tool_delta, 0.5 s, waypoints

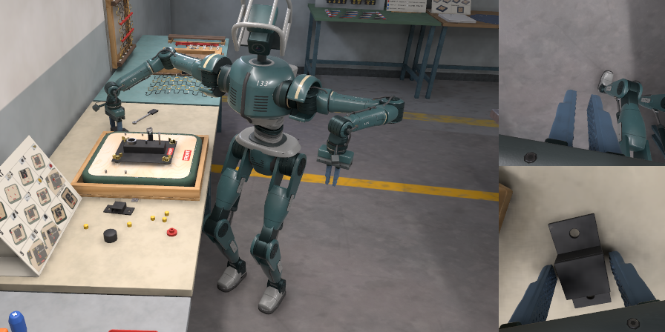R -597 1017 2061, 0 100 0, -66 0 75, 58. L 317 844 1382, -1 100 1, -90 -1 43, 14. Base. Camera 1030, 2 50 87, 100 -4 0

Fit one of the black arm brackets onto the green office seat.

R500500500500500500476 L500500500 B500500500
